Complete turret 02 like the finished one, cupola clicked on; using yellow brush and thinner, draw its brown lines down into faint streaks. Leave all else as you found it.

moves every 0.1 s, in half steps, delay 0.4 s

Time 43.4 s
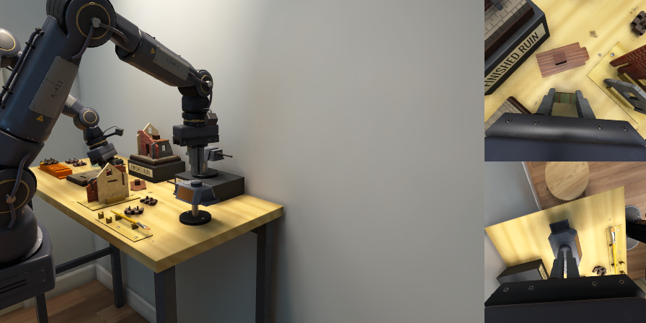C513 R467562478500600501420500441005e424474420 L386590553537593497493500400038e314481530

R536458408509514505528 L540394459500514500500
R536458410509514505500 L544404455500514500500
R538458410509514505500 L553410446500514498500
R535462418509514505500 L564430438500514500500
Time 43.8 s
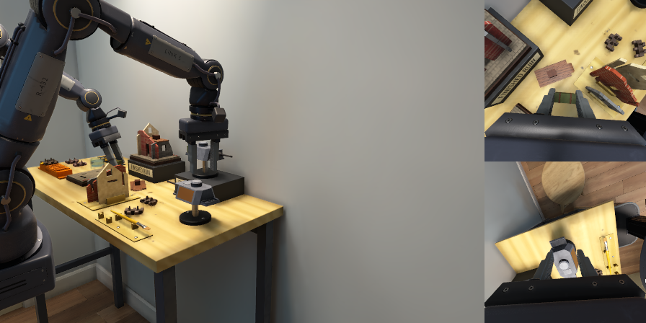C513 R473556464497600507415501447052e421472409 L392572547537593494486500401038e311475522

R529468429507512505500 L573448431500514500500
R521476446506508503500 L580468424500514500500
R512484467504504502500 L583484422500514498500
R504490484 L583494420500514498500
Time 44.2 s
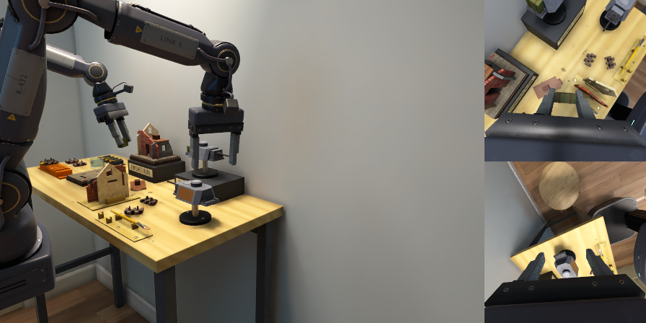C513 R481548445494599514410501456080e418470401 L402552538536593491476500403038e311472517

L583498422500512498500
L583498420500512500500
L583498418500514500500
L585498420500514498500
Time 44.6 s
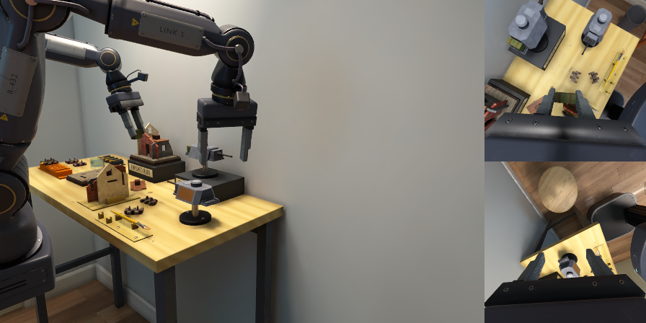C513 R486543434492598519408500462080e418471398 L418545523535593488466500406038e322473517

L583498420498512498500
L583498420498512498500
L583498420500512498500
L585498418500512498500
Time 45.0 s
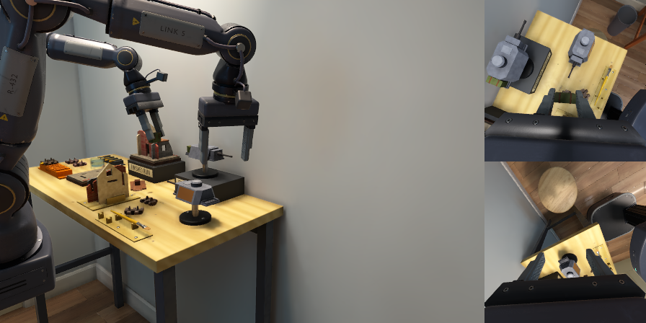C513 R486542433492598519408500462080e418471398 L436545507533593485458500409038e339477514

L583500422500512498500
L581512420500514500500
L576530425500516500500
L564558440500516498500
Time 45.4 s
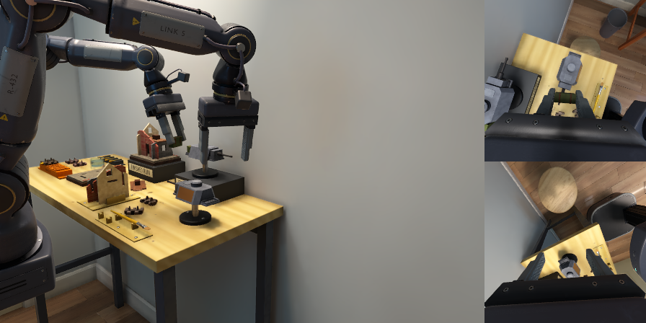C513 R486542433492598519408500462080e418471398 L454545491532593481450500413038e357484508

L548582454500516498500
L528592473498514498500
L510590487498512498500
L500568498500508498500
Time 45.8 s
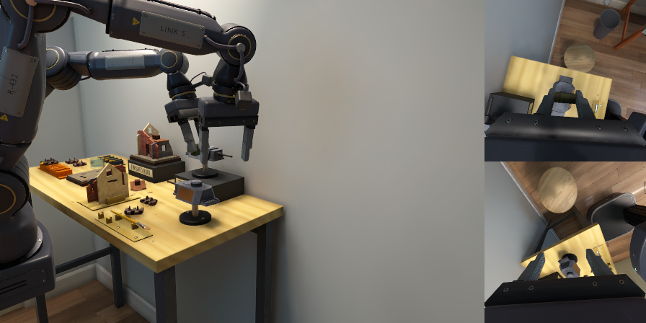C513 R487543433492598519408500462080e418471398 L471547475529593478442499419038e375498495

L496546499
L496518499500502500500
hold
hold
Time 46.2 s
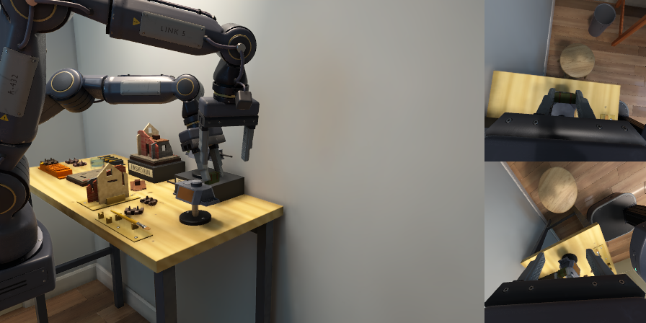C513 R487543433492598519408500462080e418471398 L478565468528593475434500425038e384510491

hold
hold
L496498501
R496498501
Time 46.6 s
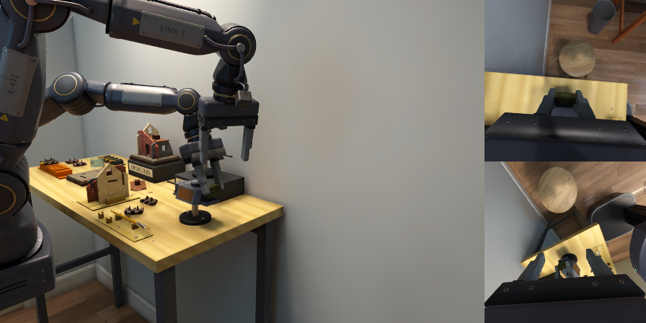C513 R486542433492598519408500462080e418471398 L478572468527593474432500427038e384512493

L496496501
hold
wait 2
L494502503
L489504507500500498500
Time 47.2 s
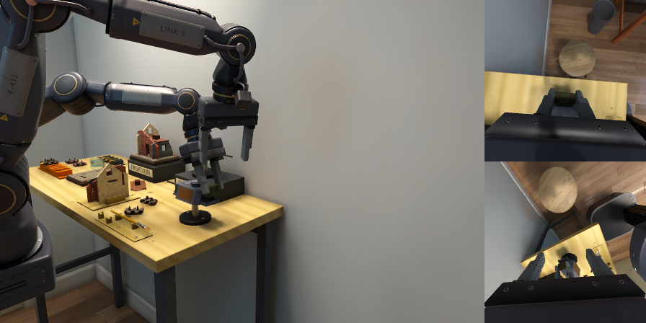C513 R486543434492598519408500462080e418471398 L478571468527593474432500427038e384512493

L489508507
L493512505
L496516501
L496516499
L496514499
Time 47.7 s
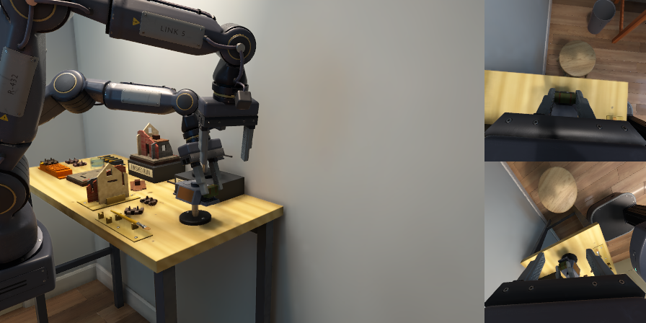C513 R486543434492598519408500462080e418471398 L477572469528593474432500427038e383511494

L496512499
L498508500
R498498500
hold
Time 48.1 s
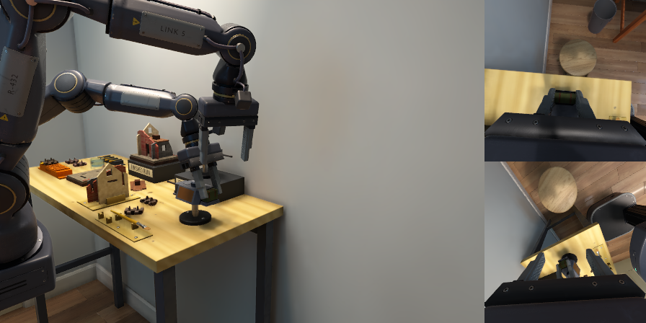C513 R486543434492598519408500462080e418471398 L477575469528593474432500427038e383511495

hold
L498500500
L498498500500500500514
hold
hold
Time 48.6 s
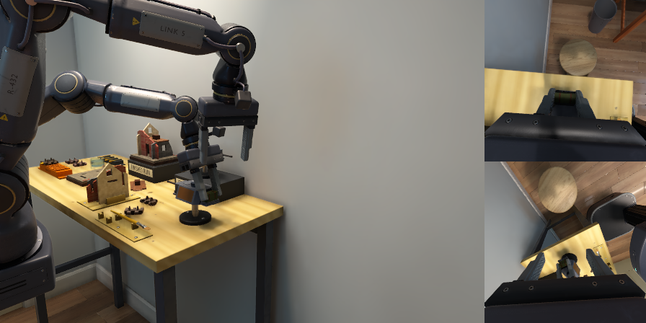C513 R486542434492598519408500462080e418471398 L477576470528593474432500427038e383511495

hold
hold
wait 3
L496486499
L494470499500500500472
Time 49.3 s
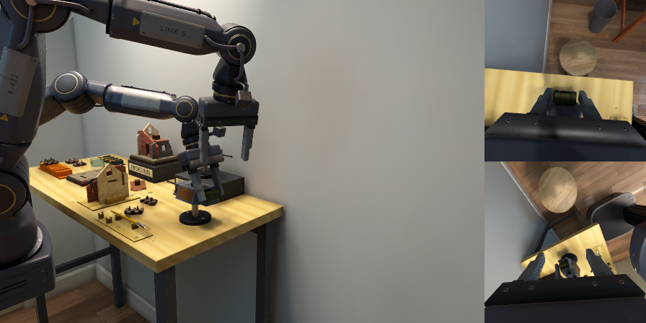C513 R486542434492598519408500462080e418471398 L477576470528593474432500427052e383511495

L489444494
L479430489
L451446474
L419478459498500498500
L399506457
L394518464498500498500
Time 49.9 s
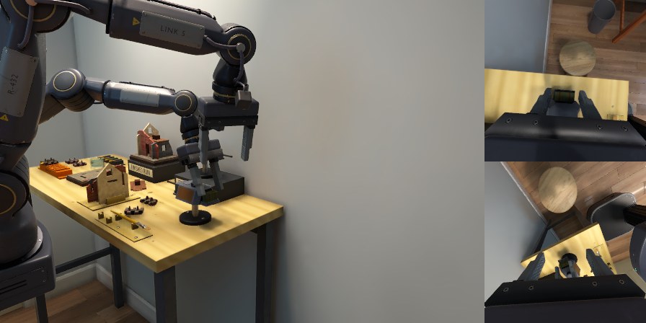C513 R486542434492598519408500462080e418471398 L476571469528593474432500427052e382509495

L396530479498500500500
L394538494496500499500
L397544513e447470539
L400546525498500500500
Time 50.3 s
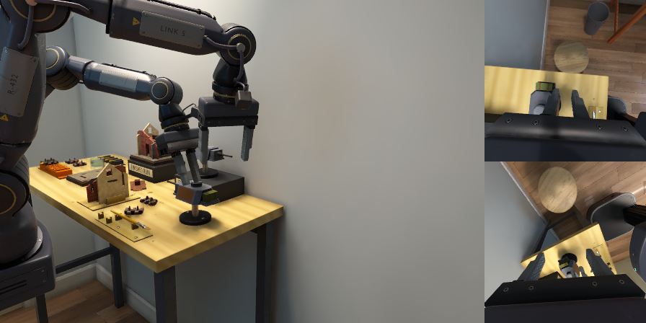C513 R486542434492598519408500462080e418471398 L463565462529592474432501427024e371494498

L409546531498500498500
L421542530
L443530521
L464518514
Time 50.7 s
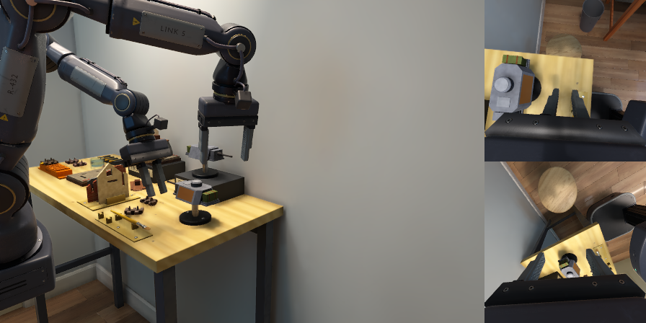C513 R486542434492598519408500462080e418471398 L442572460530591472432500426024e359484503

L481508506
hold
hold
hold
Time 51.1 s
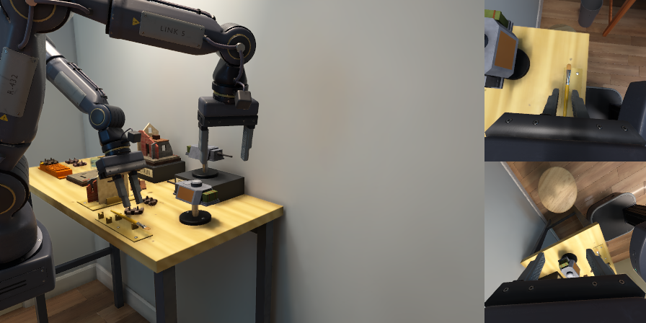C513 R486542434492598519408500462080e418471398 L427580466532591472432501426024e351481509

hold
hold
L498500502
hold
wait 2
